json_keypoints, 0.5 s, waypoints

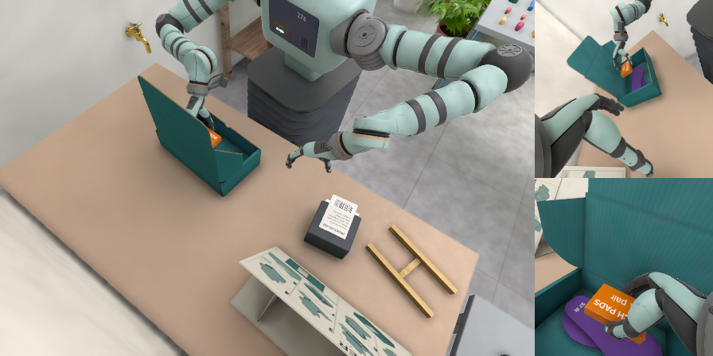R 466 4 915, -3 47 -88, 100 6 0, 50, tips 12 10 104, 18 72 105, 3 72 105. L 371 319 992, 0 0 -100, -55 84 0, 81, tips 13 11 103, 18 -89 104, 4 -90 105. Base. Camera 785 511 1645, -41 -32 -86, -69 72 6
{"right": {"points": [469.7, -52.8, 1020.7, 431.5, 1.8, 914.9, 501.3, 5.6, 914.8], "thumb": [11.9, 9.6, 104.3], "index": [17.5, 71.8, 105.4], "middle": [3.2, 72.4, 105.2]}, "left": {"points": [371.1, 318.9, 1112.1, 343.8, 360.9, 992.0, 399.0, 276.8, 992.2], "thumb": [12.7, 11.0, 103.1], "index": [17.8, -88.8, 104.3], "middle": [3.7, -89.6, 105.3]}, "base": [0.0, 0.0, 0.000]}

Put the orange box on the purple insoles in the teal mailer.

{"right": {"points": [467.9, -52.8, 975.3, 438.9, 3.3, 869.5, 494.2, 4.4, 869.4], "thumb": [13.9, 20.5, 103.3], "index": [17.5, 64.9, 105.3], "middle": [4.2, 67.4, 104.2]}, "left": {"points": [371.5, 319.1, 1111.8, 344.2, 361.1, 991.7, 399.4, 277.0, 991.8], "thumb": [12.7, 11.0, 103.2], "index": [17.7, -88.8, 104.2], "middle": [3.7, -90.1, 105.2]}, "base": [0.0, 0.1, 0.000]}
